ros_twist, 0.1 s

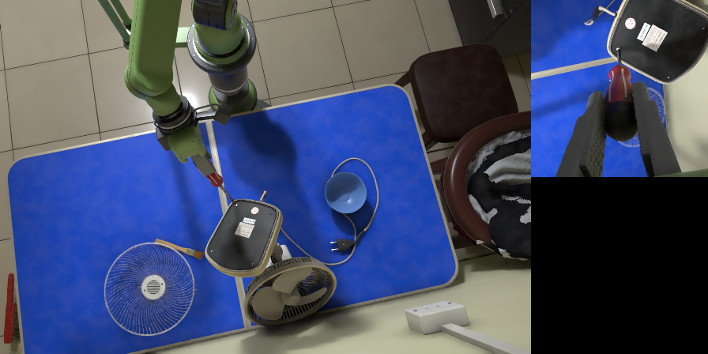R 346 -18 389, 41 26 -88, 85 24 46, 24. Camera 525 87 1193, -19 1 -98, 4 100 0

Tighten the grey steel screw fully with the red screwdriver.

twist: {linear: {x: -0.011, y: -0.011, z: -0.001}, angular: {x: 0.01, y: -0.05, z: 0.04}}
gripper: {position: 0.000}
